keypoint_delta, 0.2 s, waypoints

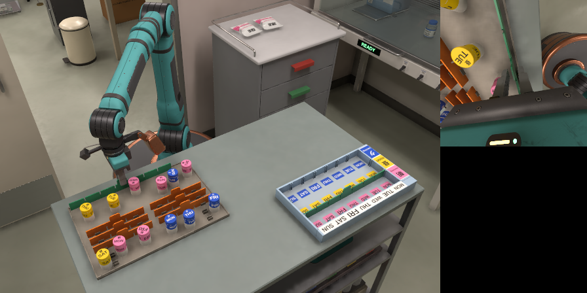R -336 935 930, 0 100 0, -52 0 85, 20. Base. Camera 1869, -1 65 76, 100 2 0

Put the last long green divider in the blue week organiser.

R501500500498500499498500499 B500500500
